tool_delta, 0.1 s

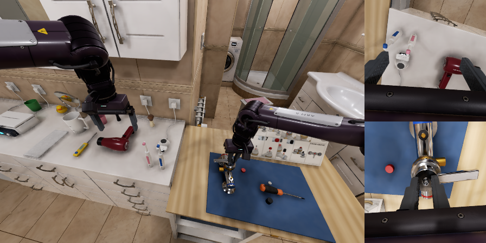R 245 570 370, 0 100 0, -100 0 3, 18. L -227 331 344, 0 100 0, -100 0 0, 110. Base. Camera 732, 0 66 75, 100 0 0

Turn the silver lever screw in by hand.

R500501499500500443500 L500500499 B500500500
